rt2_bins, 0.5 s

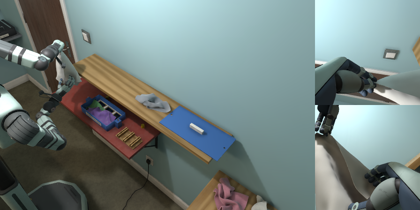R 461 135 1158, 67 69 26, 58 -71 39, 57, tips 13 5 104, 17 74 105, 3 74 105, -11 75 102. L 474 139 1351, 20 69 -69, -83 -26 -49, 0, tips 12 -40 104, 19 -45 106, 4 -35 104, -10 -38 102. Base. Camera -49 -1132 2116, 53 50 -69, 69 -72 1

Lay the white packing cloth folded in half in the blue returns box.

0 134 127 127 125 129 124 122 129 135 128 128 123 128 128 124 128 128 121 128 125 128 128 128 128 128 255 128 128 128 128 128 128 128 128 128 128 128 128 128 128 128
